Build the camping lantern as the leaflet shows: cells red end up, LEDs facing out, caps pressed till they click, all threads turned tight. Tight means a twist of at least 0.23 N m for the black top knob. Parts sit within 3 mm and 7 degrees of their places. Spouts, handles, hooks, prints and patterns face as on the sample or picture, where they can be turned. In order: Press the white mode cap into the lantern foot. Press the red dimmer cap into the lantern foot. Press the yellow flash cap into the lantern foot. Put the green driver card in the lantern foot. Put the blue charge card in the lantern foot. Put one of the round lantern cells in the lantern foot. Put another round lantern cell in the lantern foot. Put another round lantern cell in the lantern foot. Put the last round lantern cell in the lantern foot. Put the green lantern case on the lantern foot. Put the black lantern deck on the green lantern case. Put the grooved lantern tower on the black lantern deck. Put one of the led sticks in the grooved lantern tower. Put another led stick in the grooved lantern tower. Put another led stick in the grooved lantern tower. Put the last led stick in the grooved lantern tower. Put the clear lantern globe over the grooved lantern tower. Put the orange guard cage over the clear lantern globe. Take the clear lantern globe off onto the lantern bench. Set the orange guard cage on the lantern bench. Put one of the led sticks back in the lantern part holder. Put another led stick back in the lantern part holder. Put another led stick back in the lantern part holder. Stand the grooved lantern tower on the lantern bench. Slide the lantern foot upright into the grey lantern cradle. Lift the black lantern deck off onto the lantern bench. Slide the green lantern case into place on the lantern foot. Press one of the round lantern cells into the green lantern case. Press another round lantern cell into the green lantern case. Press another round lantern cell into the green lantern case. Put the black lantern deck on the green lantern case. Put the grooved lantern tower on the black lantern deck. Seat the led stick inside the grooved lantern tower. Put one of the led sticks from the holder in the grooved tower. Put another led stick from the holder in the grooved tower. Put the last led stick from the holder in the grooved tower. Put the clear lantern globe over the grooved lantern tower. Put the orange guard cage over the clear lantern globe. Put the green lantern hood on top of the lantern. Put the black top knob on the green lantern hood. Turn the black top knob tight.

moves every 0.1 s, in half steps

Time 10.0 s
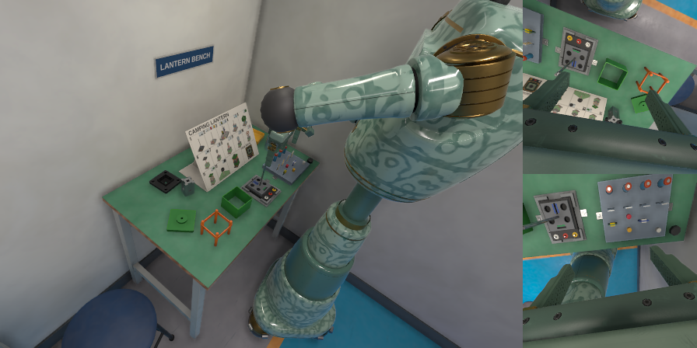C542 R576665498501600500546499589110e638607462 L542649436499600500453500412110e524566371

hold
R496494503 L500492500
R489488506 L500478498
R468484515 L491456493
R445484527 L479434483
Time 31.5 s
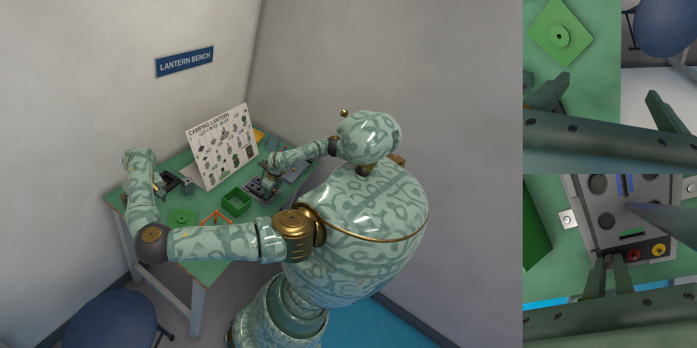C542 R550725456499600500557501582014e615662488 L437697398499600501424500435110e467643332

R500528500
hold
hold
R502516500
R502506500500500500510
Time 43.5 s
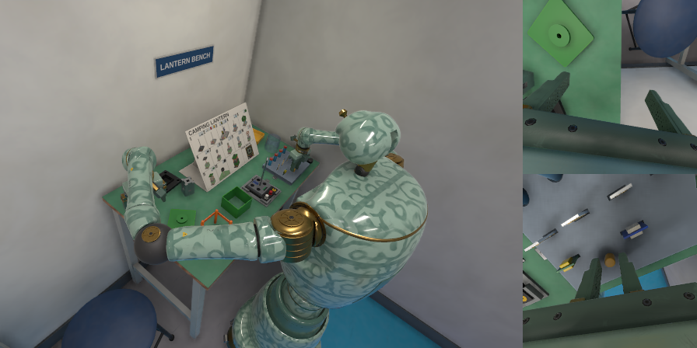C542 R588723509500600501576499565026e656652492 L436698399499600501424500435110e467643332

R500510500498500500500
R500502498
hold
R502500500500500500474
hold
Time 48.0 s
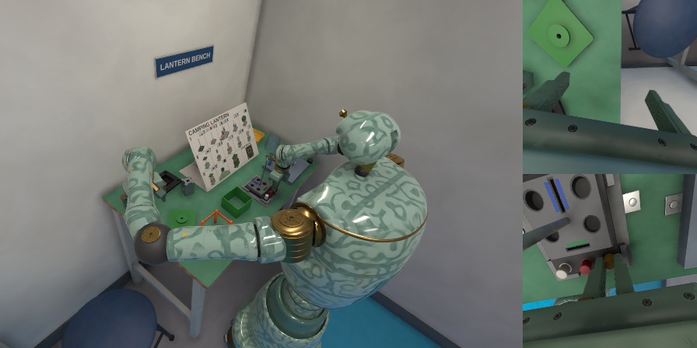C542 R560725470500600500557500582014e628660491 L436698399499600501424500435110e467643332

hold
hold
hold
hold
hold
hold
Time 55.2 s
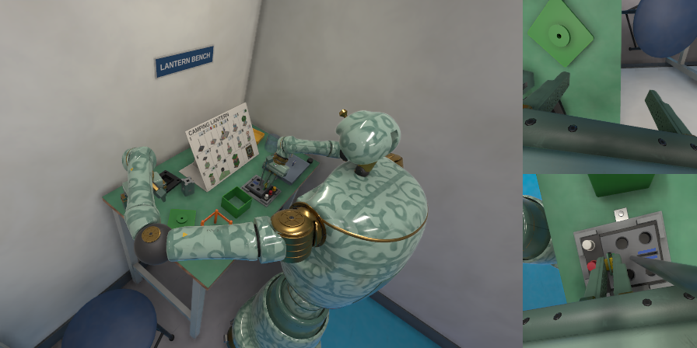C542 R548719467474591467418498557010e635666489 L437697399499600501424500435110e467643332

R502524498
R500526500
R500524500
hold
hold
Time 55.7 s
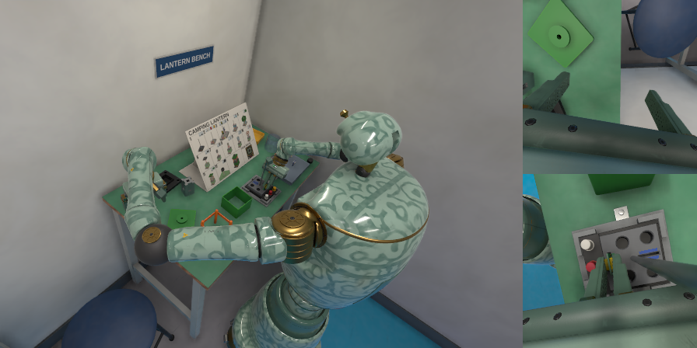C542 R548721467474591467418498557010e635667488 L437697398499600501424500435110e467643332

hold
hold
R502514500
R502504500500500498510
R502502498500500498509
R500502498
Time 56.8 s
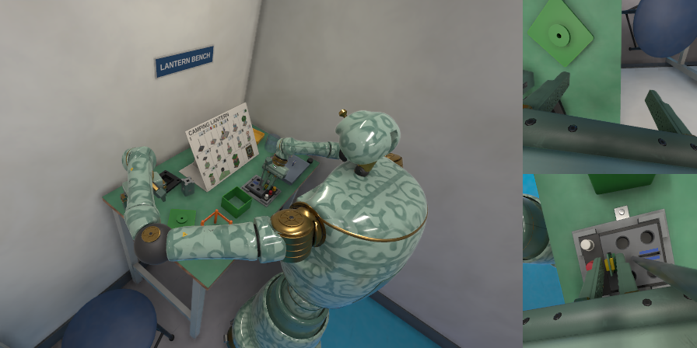C542 R548721467475591466418499557019e634667489 L436697399499600501424500435110e467643332

R505462503
R510462511500500500504
R523470531
R538480553
R551488571
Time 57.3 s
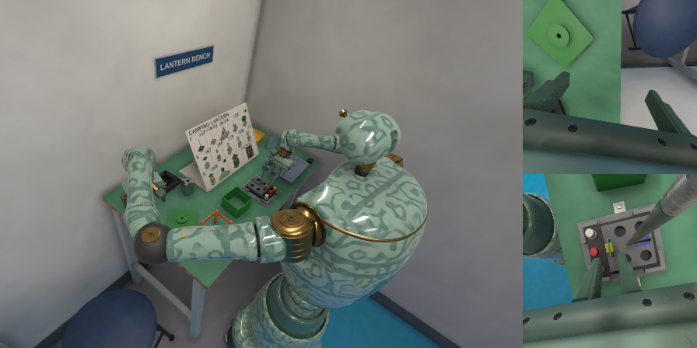C542 R552712472475591467418498557023e640661491 L436698399499600501424500435110e467643332

R559492580
R561496584
R562496586
R561500584
R561502584500500498500
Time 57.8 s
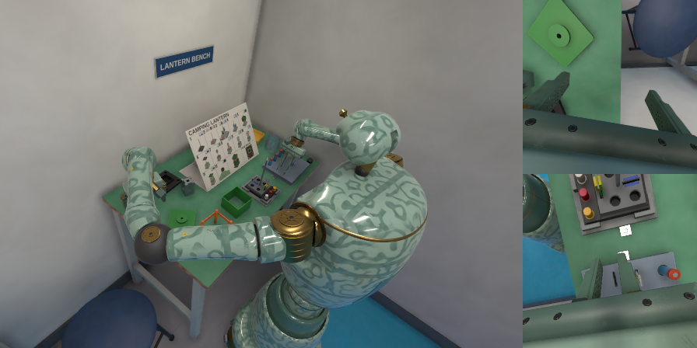C542 R570711496475591466418498557023e653656491 L436697399499600501424500435110e467643332

R559504584
R559504584
R557508578
R551510571
R536516549
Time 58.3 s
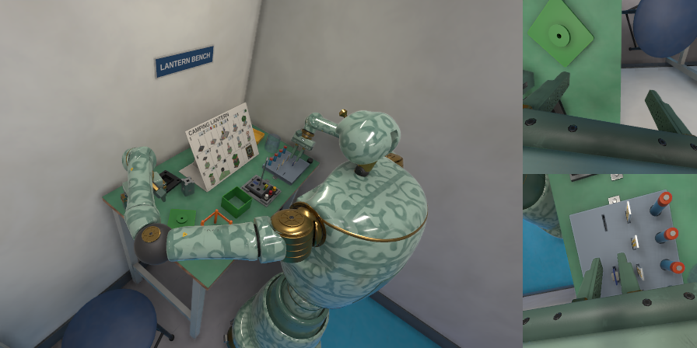C542 R586712518475591466418499557023e656654491 L437697399499600501424500435110e467643332

R518522528
R508520511
R502512502
hold
hold
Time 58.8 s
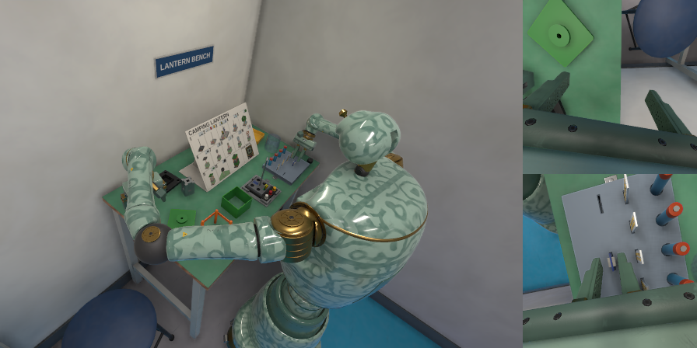C542 R589716522476591466418499557023e654656491 L437697399499600501424500435110e467643332

R500500500
R500500500
R500500498500498500500
R500506498
R500512500
R500522500
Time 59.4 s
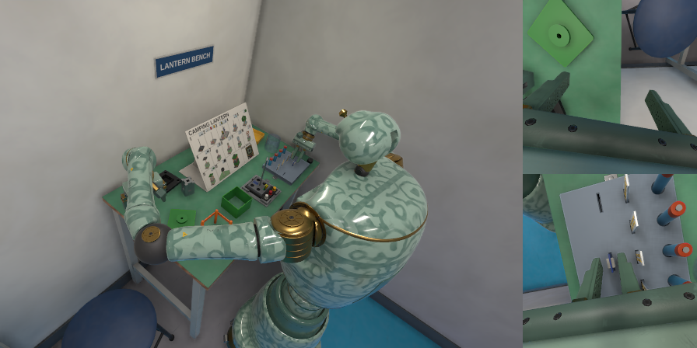C542 R589718522476591466417499556023e654656491 L436697399499600501424500435110e467643332

R502528500
R502526500
R500518500
hold
hold
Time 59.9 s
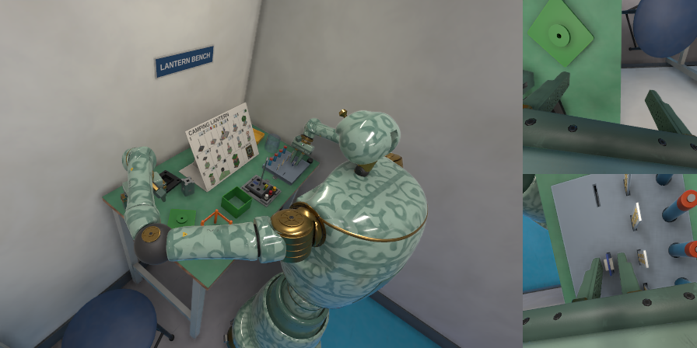C542 R589724522476591466417500556023e652659490 L436698399499600501424500435110e467643332

R502500500502500500477
hold
hold
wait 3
R500486500
R500468500
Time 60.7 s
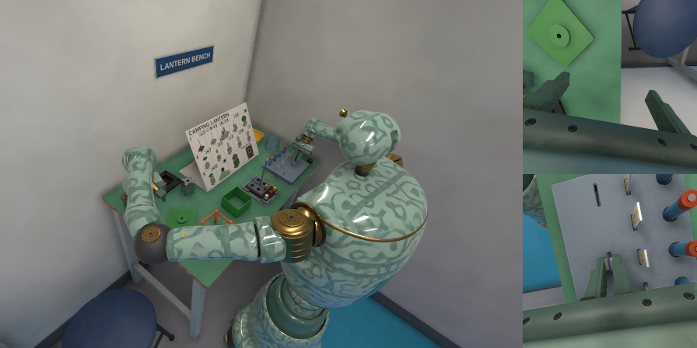C542 R589723522476591466417499556010e653659490 L436698399499600501424500435110e467643332

R500448500
R497436496500498500500
R488440486500486498500
R469452470498472498500
R448466453498456500500
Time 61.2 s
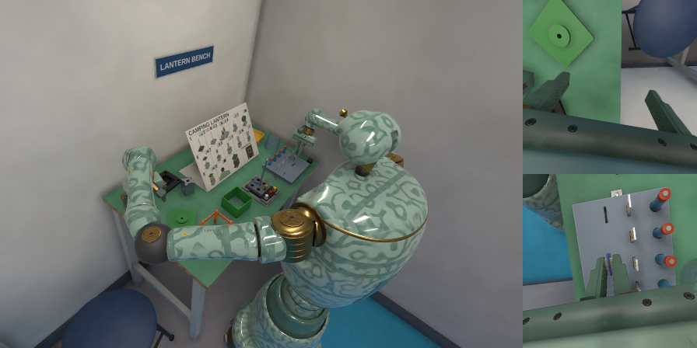C542 R585708519480591464412500548010e652653492 L437697399499600501424500435110e467643332

R434474441500444500500
R425482437500436500500
R421488435500434500500
R420494438500432500500
R418496438500432502500
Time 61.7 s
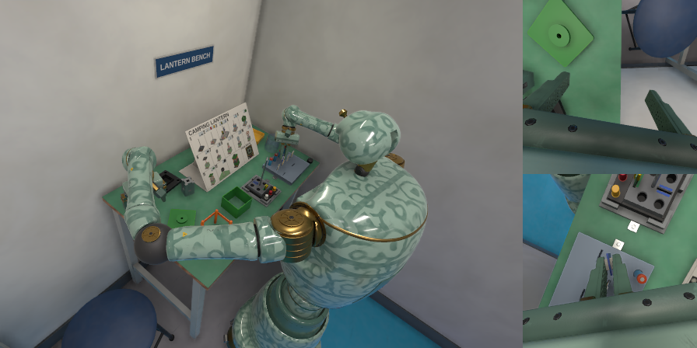C542 R565704502504591459400500490010e628654494 L436697399499600501424500435110e467643332

R416502440500434502500
R416506442500434500500
R416512442502434500500
R420516442502436502500
R442524438500444502500
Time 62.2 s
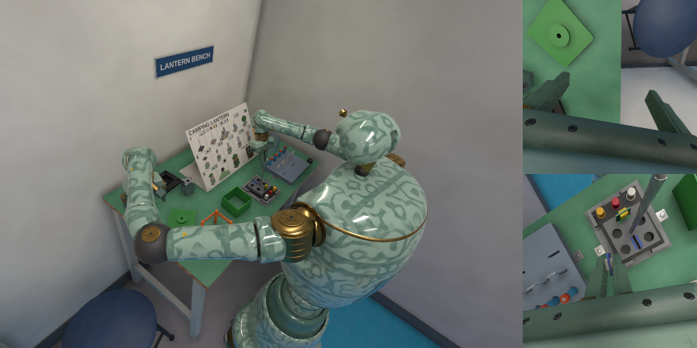C542 R542707486528591469426500433010e596654483 L436698399499600501424500435110e467643332

R466532436500454502500
R488536449500472502500
R501532469500488502500
R504524485
R501514496500500500500
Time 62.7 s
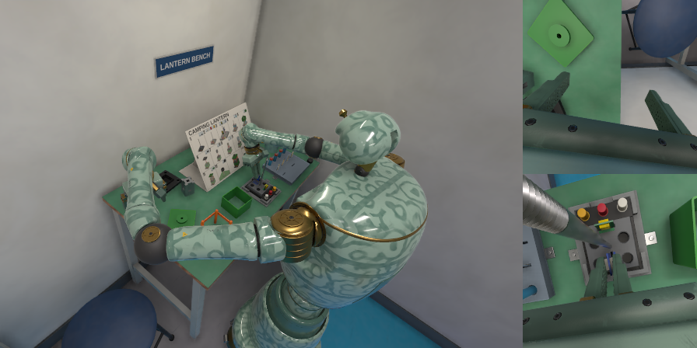C542 R538715475534591477443500418010e591660476 L437698399499600501424500435110e467643332

R500506500
R502502500
R502500500
hold
hold
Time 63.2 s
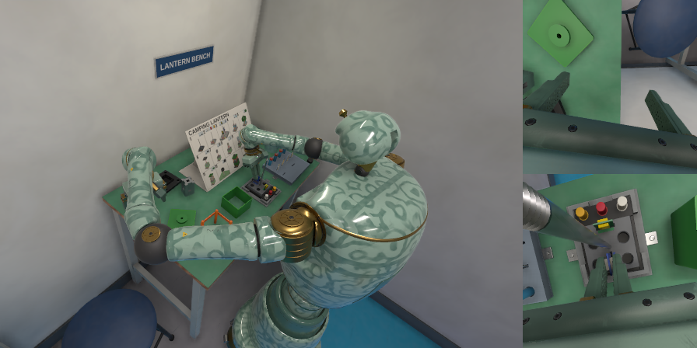C542 R538716475534591477443500418010e590660475 L436698399499600501424500435110e467643332

R502504498
R502512498498500500500
R502516498
R502518498500500500500
R502522500
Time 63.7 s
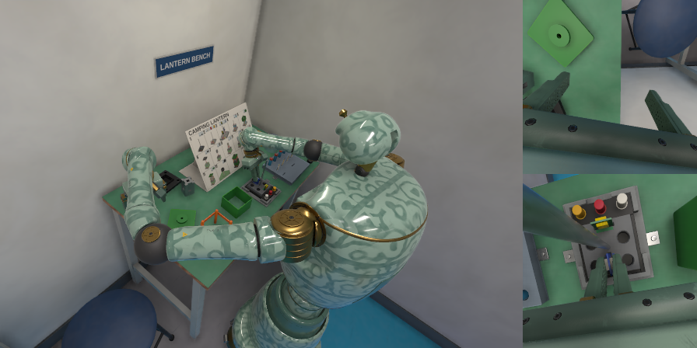C542 R538720475534591476444499417010e590662474 L436697399499600501424500435110e467643332

R500522500
R500520500
R502522500
R502524500
hold
hold
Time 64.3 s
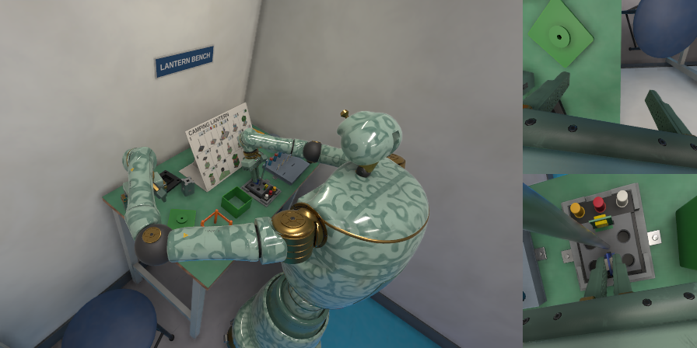C542 R538721475535591476444500417010e589663473 L437697398499600501424500435110e467643332

R502512500
R502504500500500500510
R502502500500500500509
R502500498500500502500
R502496498
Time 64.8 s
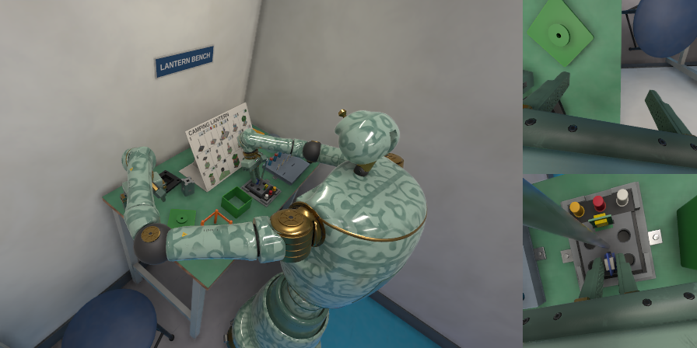C542 R538722475535591476444500417019e590663473 L436698399499600501424500435110e467643332

hold
hold
hold
hold
R500486500
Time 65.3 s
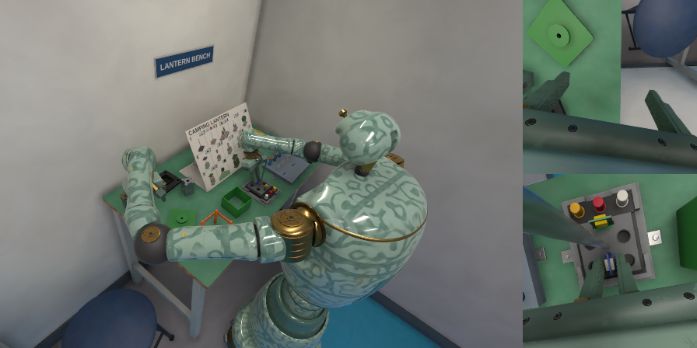C542 R538721475534591476444500417019e590663473 L436697399499600501424500435110e467643332

R500472500
R503456504500502500500
R508446513500504500509
R520448537502514502500
R530458560502524502500
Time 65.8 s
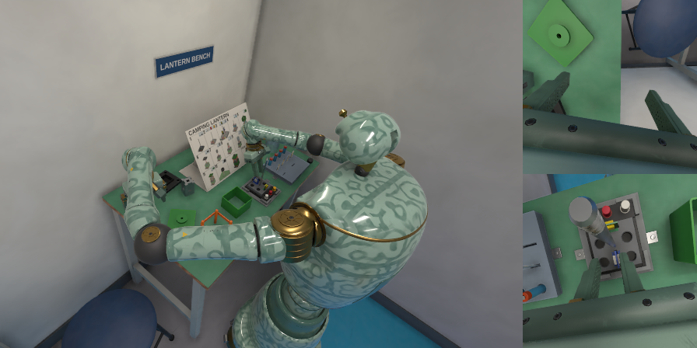C542 R540710479532591476440500420028e593657480 L436698399499600501424500435110e467643332

R536472577502530502500
R540484587503534504500
R542494591505536503500
R542500591505536503500
R537506583505532503500
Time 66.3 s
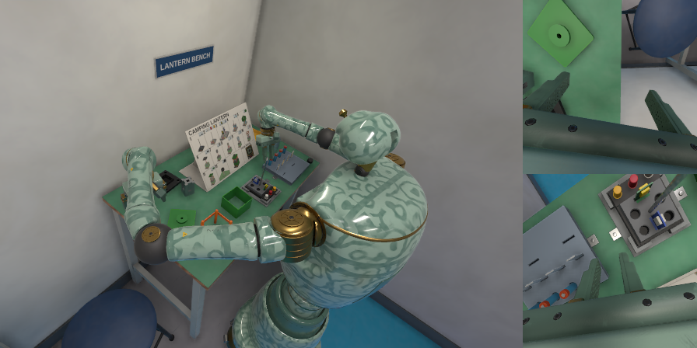C542 R550706502521593470418500443028e605653487 L437697399499600501424500435110e467643332

R534512574504528501500
R524520551504520501500
R512524526504510501500
R504520510502504500500
R500512502
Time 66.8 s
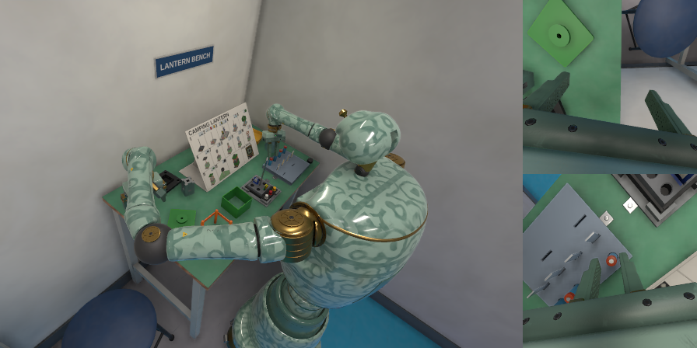C542 R556710514515594469410500457028e606654488 L436697399499600501424500435110e467643332

R500506500
hold
hold
hold
R500512500
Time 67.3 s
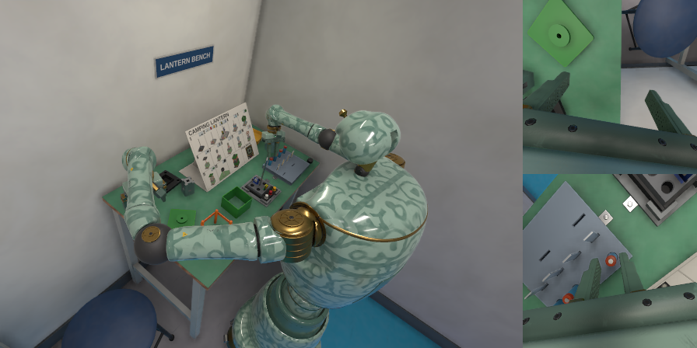C542 R556712514515594469410500457028e606654488 L436697399499600501424500435110e467643332

R500524500
R502530498500500502500
R502528498
R500516500
hold
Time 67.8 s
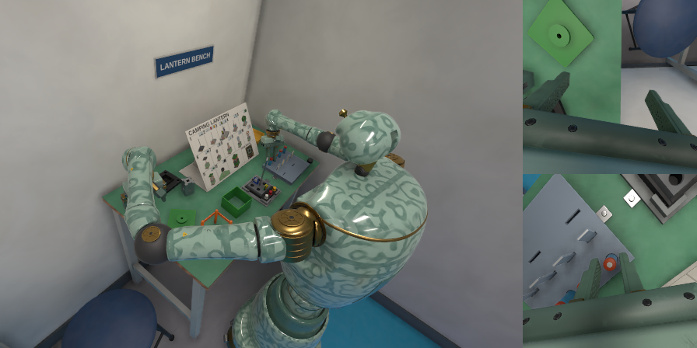C542 R556718514514594469410500457028e604657486 L437697399499600501424500435110e467643332

hold
R502498500502500500482
hold
R502500498500500500500
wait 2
R500500500500500500493
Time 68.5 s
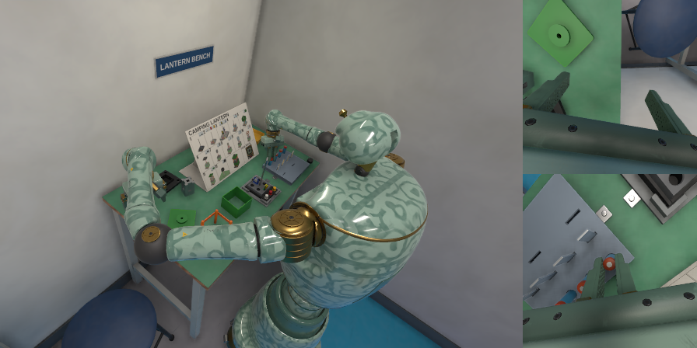C542 R556718514514594470410500457016e605657486 L436698399499600501424500435110e467643332

hold
hold
R500488500
R500472498
R499456492
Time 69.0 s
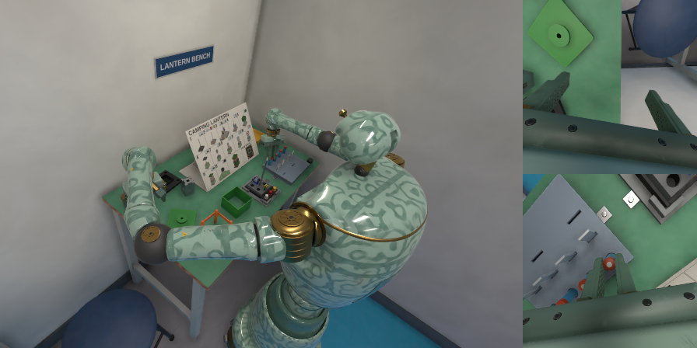C542 R556716514514594470410500457016e606656487 L436698399499600501424500435110e467643332

R495448481
R483452454
R471464428498500498500
R462478413
R459490405
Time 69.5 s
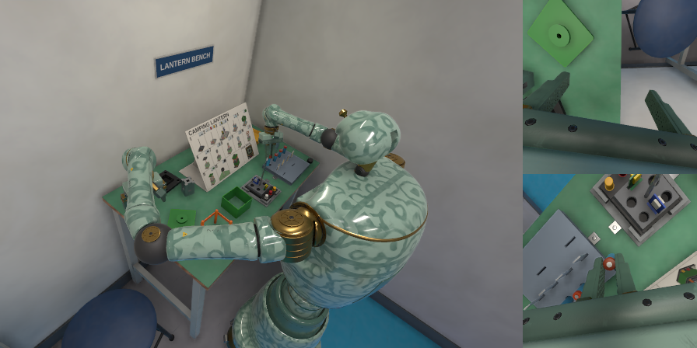C542 R550705500515594470410500457016e609654489 L436698399499600501424500435110e467643332

R459500405
R462510413
R472518438
R484524462
R494520485
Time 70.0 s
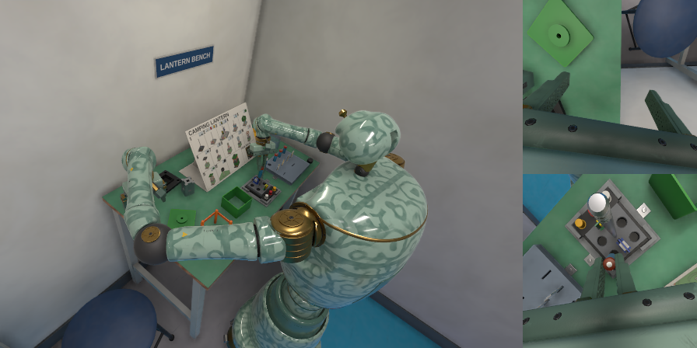C542 R541709481515594470410500457016e604658485 L436698399499600501424500435110e467643332

R499512496
R502506500
hold
hold
hold
R500504500
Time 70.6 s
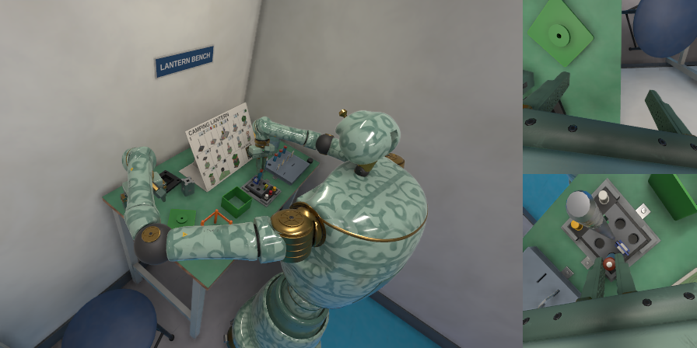C542 R541711481515594470410500457016e604659485 L436698399499600501424500435110e467643332

R500512498
R500516498
R502518500
R502522498
R502524498
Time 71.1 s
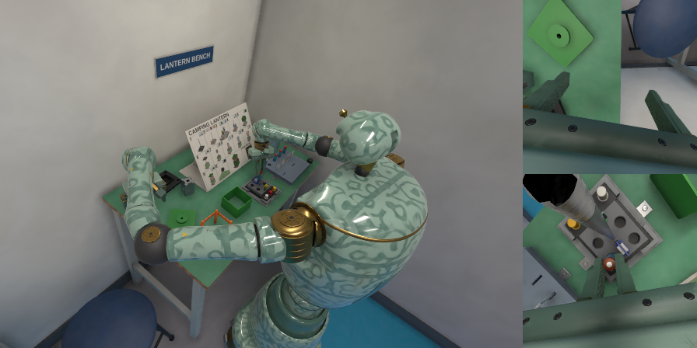C542 R541714481514594470410500457016e604661484 L437697399499600501424500435110e467643332

R502524498
R502522498
R502524498
hold
hold
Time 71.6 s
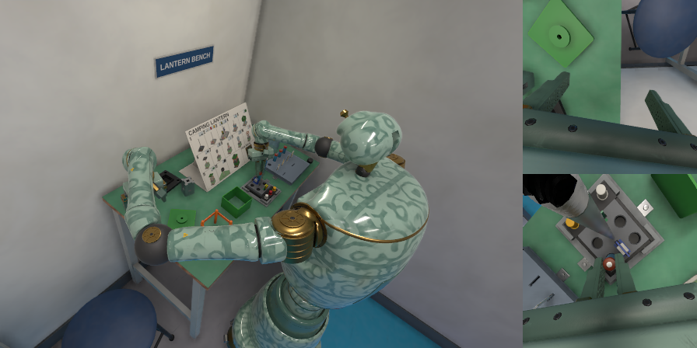C542 R541715481515594470410500457016e603662483 L437697398499600501424500435110e467643332

R502514498
R502504498502500500510
R502502498502500500508
hold
hold
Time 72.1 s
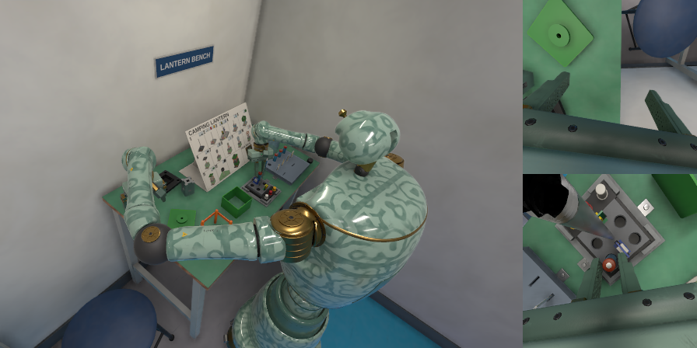C542 R541716480515594470410501457024e604662483 L436697399499600501424500435110e467643332

hold
hold
R500488500
R502474500
R503464504500502500500
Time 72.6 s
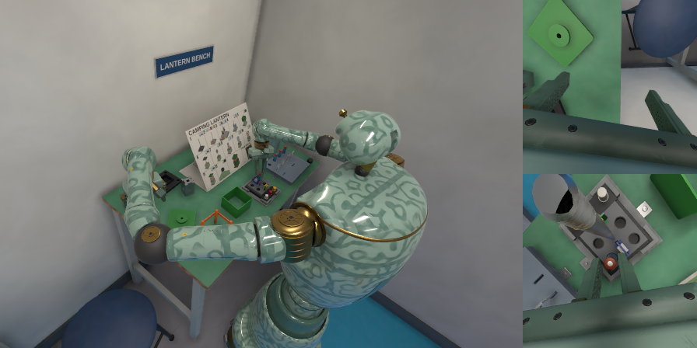C542 R541712480515594471410501457024e604660484 L436697399499600501424500435110e467643332

R505462509500506500504
R514470526500514500500
R525480547498524500500
R534486566498534500500
R539492579500540500500
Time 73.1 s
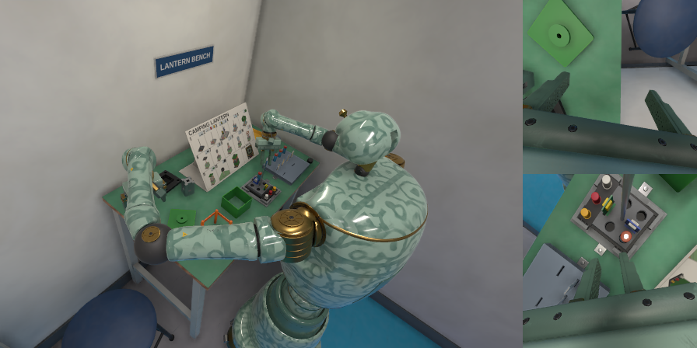C542 R547706492508594467403500478028e611656489 L436697399499600501424500435110e467643332

R541496585500544500500
R542498587500546500500
R544502588500546500500
R542504587500544500500
R538508577500538500500
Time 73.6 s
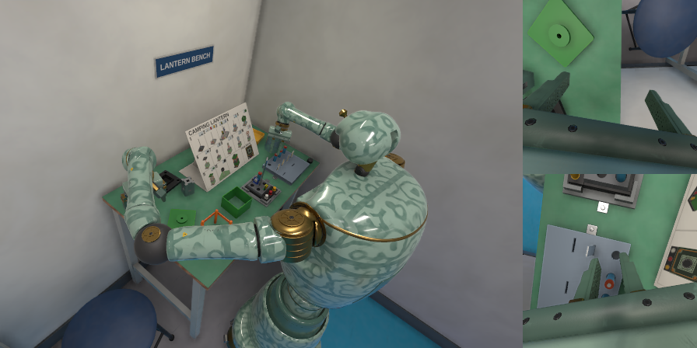C542 R558706516494594466402500519028e621654492 L437697399499600501424500435110e467643332

R532512566502532500500
R521518543502522500500
R510522523500512502500
R503518508
R500512500
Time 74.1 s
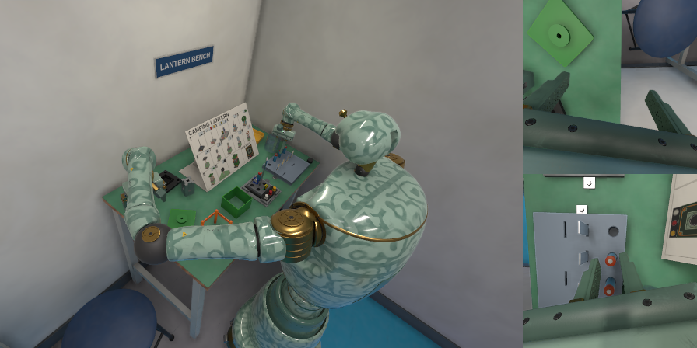C542 R562711524488594468406500533028e622654492 L436698399499600501424500435110e467643332

R500506498502500500500
hold
R502498500
hold
R500500500
R500512498
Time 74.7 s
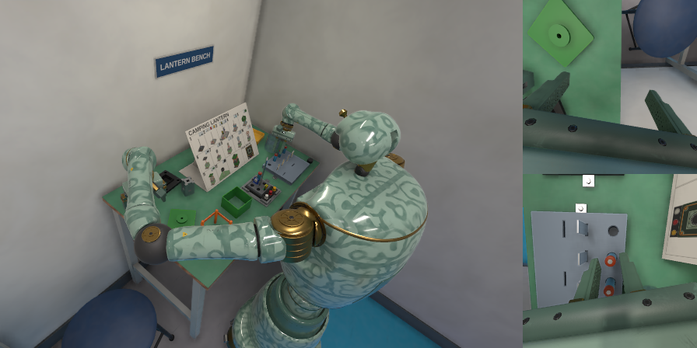C542 R562712524488594468406500533028e622655492 L436697399499600501424500435110e467643332

R502524498
R502528500
R502526500
R502516498
R500506500
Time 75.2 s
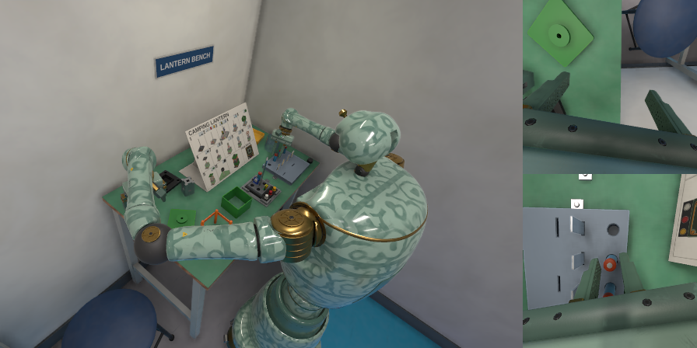C542 R563718524488594468406500533028e620658491 L436698399499600501424500435110e467643332

hold
R500498500500500500482
hold
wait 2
R502498498500500500493
hold
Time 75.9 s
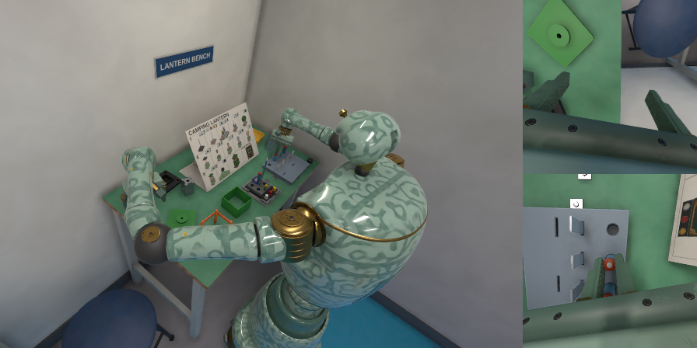C542 R563718524488594468406500533016e620658491 L436698399499600501424500435110e467643332

hold
R502486500
R502470498
R498456490
R494450477500504500500
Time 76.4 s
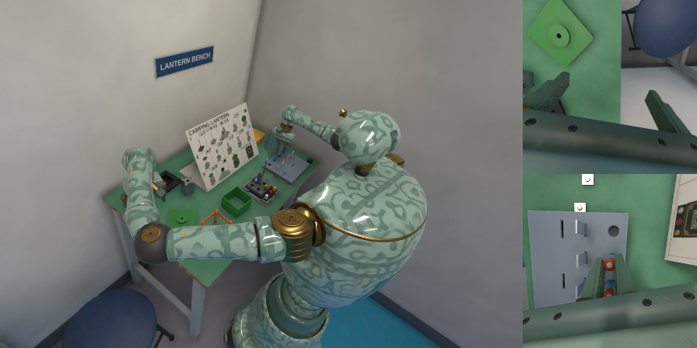C542 R562713523488594468406500533016e622656492 L436698399499600501424500435110e467643332

R484456448500508500500e536488511
R477468419498512500500
R473478401498514500500
R472486395498516500500
R469494393498516500500
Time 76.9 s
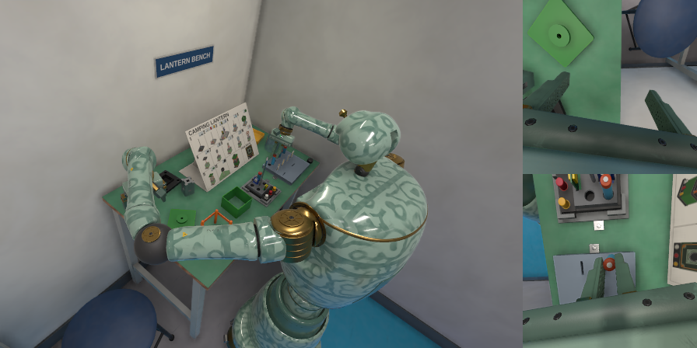C542 R556705503485594471410499544016e632655493 L436698399499600501424500435110e467643332

R469500393500516500500
R470506397500516502500
R471510405498514502500
R479518428498510500500
R487520457500506500500
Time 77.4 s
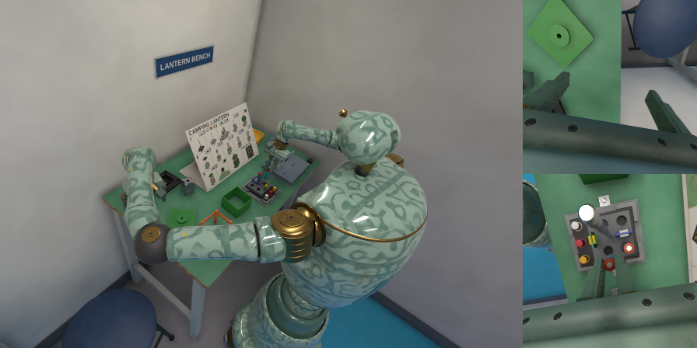C542 R548707478480594473417498556016e631659492 L436697399499600501424500435110e467643332

R495520481
R499514494
hold
hold
hold
R502504500500502502500
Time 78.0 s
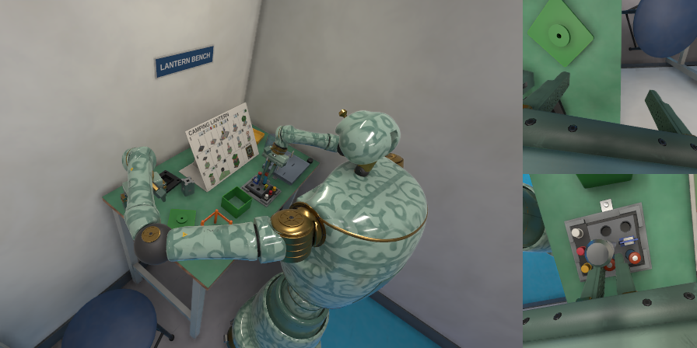C542 R547710476480594474417498556016e630661491 L436698399499600501424500435110e467643332

R502512500
R502516500
R500518500
R500520500
R500524500
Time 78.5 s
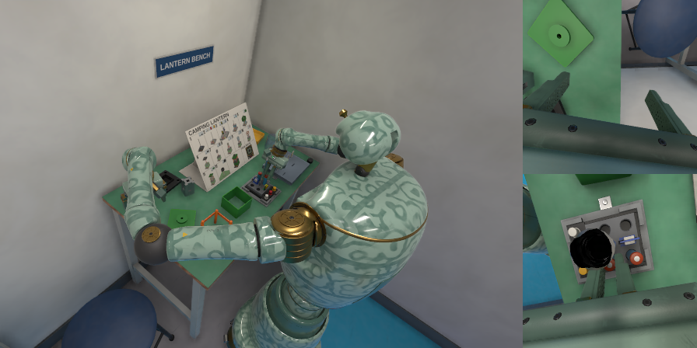C542 R547714476479594474418497557016e631663490 L437697399499600501424500435110e467643332

R500526500
R500526500
R500524500500500500500
hold
hold
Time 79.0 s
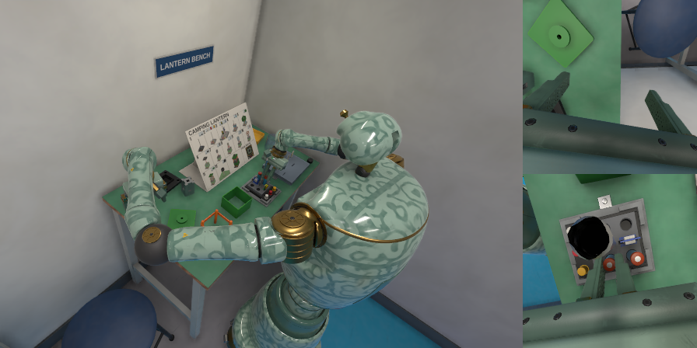C542 R547715476478594473418497557016e631664490 L437697398499600501424500435110e467643332

hold
R500514498
R500504498502500500510
R500502498502500500508
hold
hold
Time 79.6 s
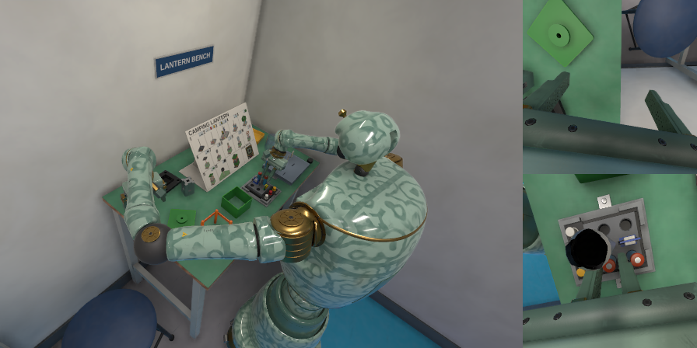C542 R547716476479594474418497557024e631664490 L436698399499600501424500435110e467643332

hold
hold
R500486502
R502470502
R505462505502502498500
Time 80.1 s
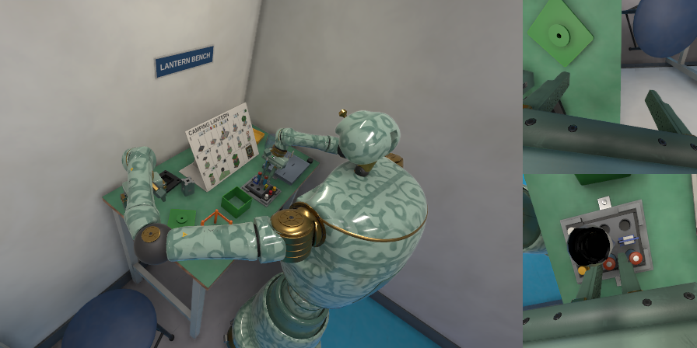C542 R547713476479594474418497557024e631663491 L436697399499600501424500435110e467643332

R507464517505504495504
R515474546511510490500
R525484573518518485500
R533490594523524480500
R539494607527526476500
